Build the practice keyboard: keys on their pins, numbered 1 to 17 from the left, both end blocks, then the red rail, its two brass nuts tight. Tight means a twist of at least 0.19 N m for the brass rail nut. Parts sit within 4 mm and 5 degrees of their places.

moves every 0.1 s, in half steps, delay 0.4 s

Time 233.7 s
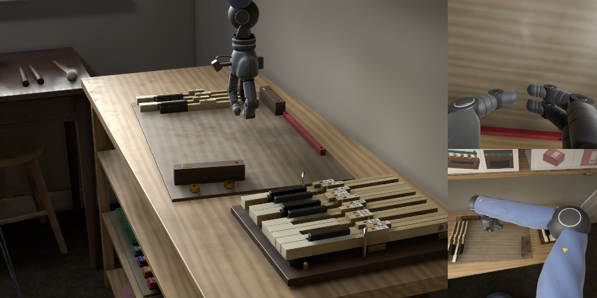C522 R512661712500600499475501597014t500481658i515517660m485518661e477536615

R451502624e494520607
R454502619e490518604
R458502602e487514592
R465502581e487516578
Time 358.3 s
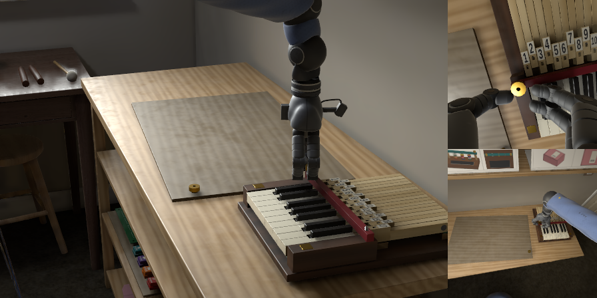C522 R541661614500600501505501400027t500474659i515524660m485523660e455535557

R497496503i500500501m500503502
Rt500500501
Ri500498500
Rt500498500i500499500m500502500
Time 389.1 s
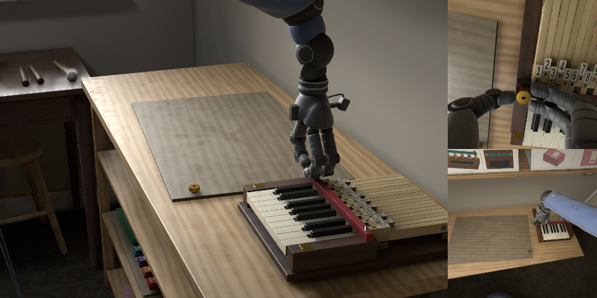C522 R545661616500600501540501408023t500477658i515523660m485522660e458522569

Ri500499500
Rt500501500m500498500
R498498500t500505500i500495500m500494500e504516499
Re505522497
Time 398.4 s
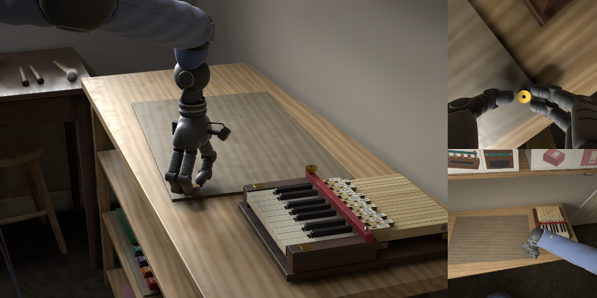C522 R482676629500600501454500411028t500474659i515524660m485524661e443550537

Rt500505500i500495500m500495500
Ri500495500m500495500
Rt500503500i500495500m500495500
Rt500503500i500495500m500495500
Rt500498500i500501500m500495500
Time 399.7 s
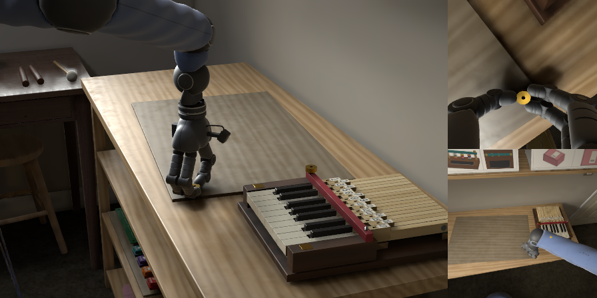C522 R482677629500600501454501411014t500480658i515518660m485515659e443550538

Rt500508496
R499496502
R498488500
R500478498
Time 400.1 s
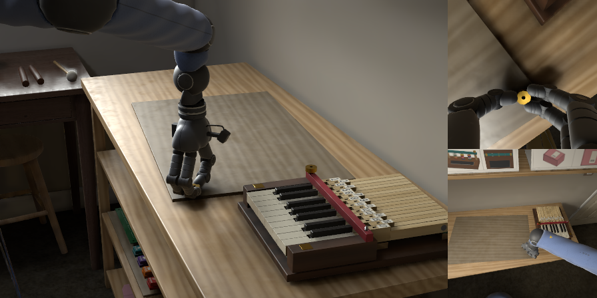C522 R482677629500600501454501411013t500481658i515517660m485514659e443550538

R510464489
R523454476e484486488
R544452456500496500500e479486483
R565456434500492500500e473490476
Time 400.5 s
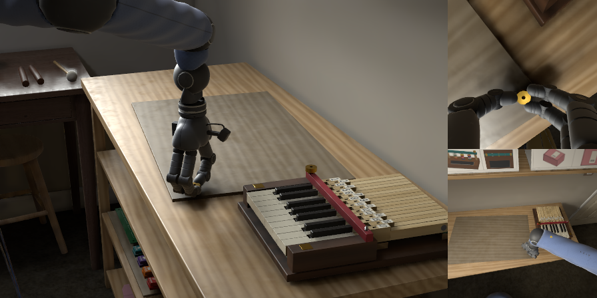C522 R482675629500600501454501411012t500481658i515517660m485514659e442550537

R578462420500484500500e476492479
R583466414498476500500
R587474413498474500500
R589480413498472499500
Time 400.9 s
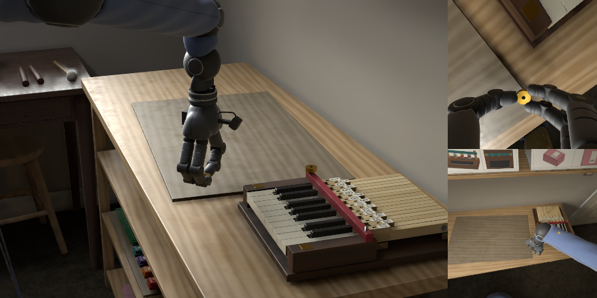C522 R492666619500600501457501410012t500481658i515517660m485514659e437547532

R587484412498472499500e508496508
R587486412498472499500e514490515
R587486413498472499500i500491495e520494520
R587484413498472499500e525494526
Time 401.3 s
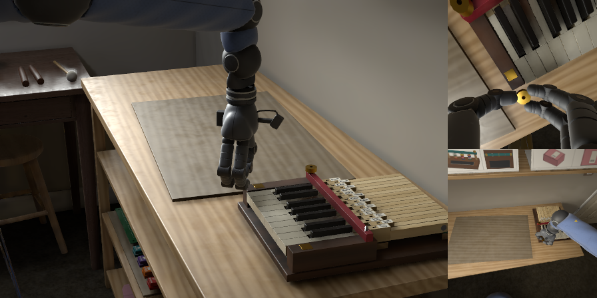C522 R510661602499600502472501404012t500481658i515517660m485514659e435546530

R589486411497470497500e534488537
R587486412497472497500
R586484416498480499500
R583486421498488499500
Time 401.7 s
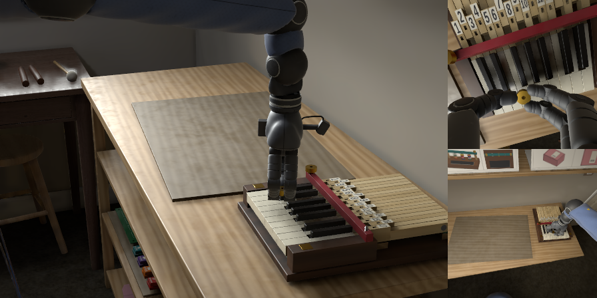C522 R530658582498600501494501400012t500481658i515517660m485514659e437544533

R568488435497494497500
R551492448
R535496466
R522502480
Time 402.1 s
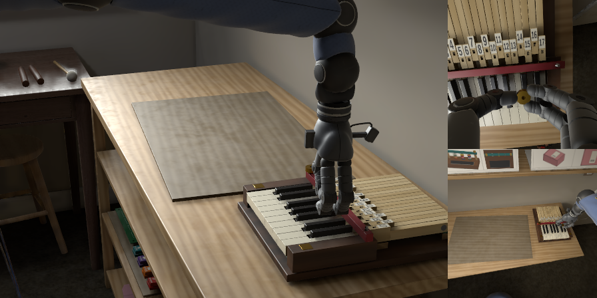C522 R550656563498600501512502401012t500481658i515517660m485514659e445542542

R512502489
R503502495
hold
hold
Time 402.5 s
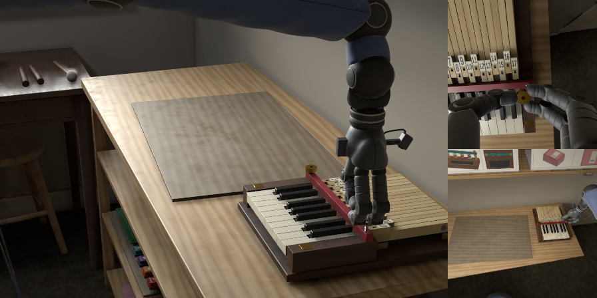C522 R561656552499600501513501401012t500481658i515517660m485514659e453543551

hold
hold
hold
hold
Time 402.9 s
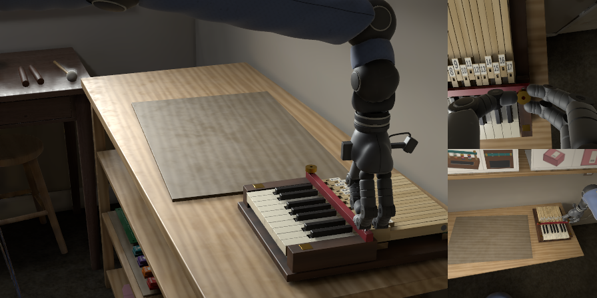C522 R562657551499600500513500401012t500481658i515517660m485514659e455544553

hold
hold
R494496501
hold
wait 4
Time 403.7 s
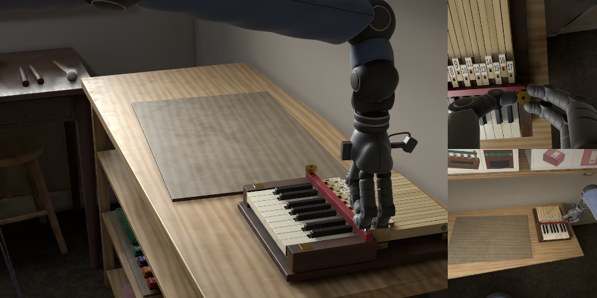C522 R562657551500600500513500401012t500481658i515517660m485514659e454544553

hold
R498498500500498500500e510504516
R500500500e516504523
R502502501502498500500e516506523
R500504502
R499504502500498498500
R498504500
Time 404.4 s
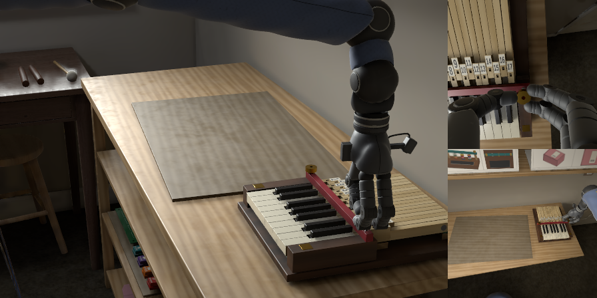C522 R562657551500600500514500401012t500481658i515517660m485514659e454544553

R496504501
R496504501
Rt500507497i500491495
hold
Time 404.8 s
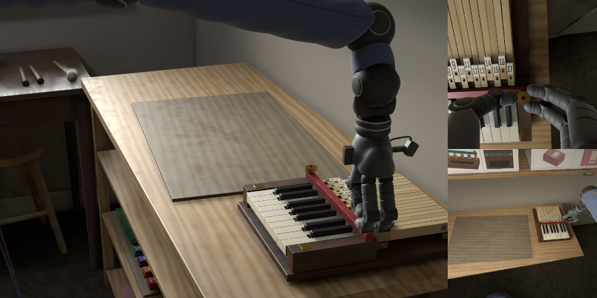C522 R563659551500600501515501401012t500481658i515517660m485514659e455543554

hold
hold
hold
R496496501500526500500t500509495m500494497
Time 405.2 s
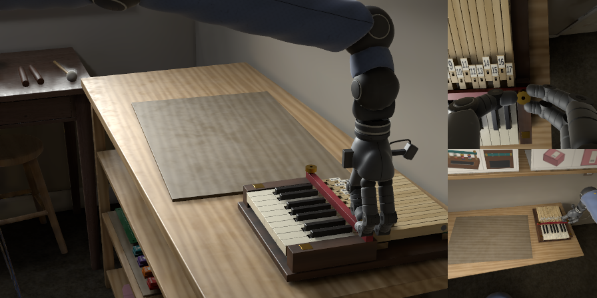C522 R563660551500600501515501401012t500480658i515516659m485514659e455544554

R496498501500556500500i500491495
R498498500500578500500
R498496500500594500500
R498498500500602500500
R498498499500602500500
R496498499500600500500
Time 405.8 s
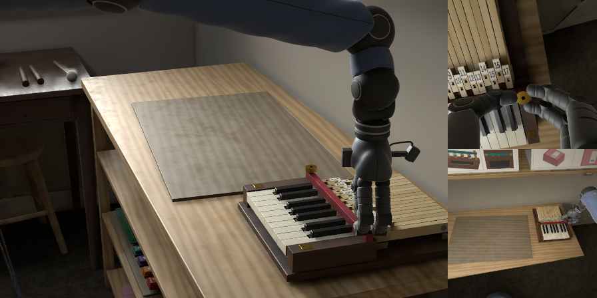C522 R563660551500600501495501400012t500481658i515516659m485513659e455545554

R496498499500598500500
R496498499500596500500e512524513
R495498497500598500500
R495498497500598500500
